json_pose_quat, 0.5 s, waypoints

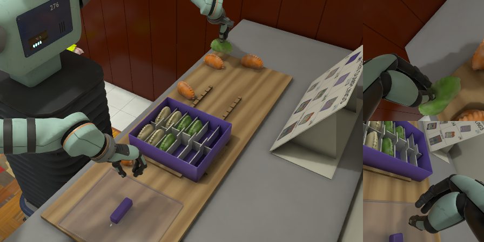R 517 -180 128, 0 0 -100, 62 78 0, 15, tips 13 26 105, 18 53 106, 3 53 105. L 411 525 118, 0 0 -100, 5 -100 0, 1, tips 13 -33 104, 18 -47 105, 4 -47 105. Base. Camera 928 -603 842, -38 62 -68, 85 53 1
{"right": {"position": [0.517, -0.180, 0.128], "rotation": [0.001, -0.331, -0.944, -0.001], "gripper": 0.015, "thumb": [0.013, 0.026, 0.105], "index": [0.018, 0.053, 0.106], "middle": [0.003, 0.053, 0.105]}, "left": {"position": [0.411, 0.525, 0.118], "rotation": [0.000, 1.000, 0.024, 0.001], "gripper": 0.001, "thumb": [0.013, -0.033, 0.104], "index": [0.018, -0.047, 0.105], "middle": [0.004, -0.047, 0.105]}, "base": [0.000, 0.000, 0.000]}

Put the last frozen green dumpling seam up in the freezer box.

{"right": {"position": [0.517, -0.181, 0.128], "thumb": [0.013, 0.026, 0.104], "middle": [0.003, 0.052, 0.105]}, "left": {"position": [0.437, 0.419, 0.147], "rotation": [0.001, 0.990, -0.139, -0.001], "gripper": 0.000, "thumb": [0.013, -0.038, 0.103], "index": [0.017, -0.044, 0.104], "middle": [0.004, -0.044, 0.104]}}
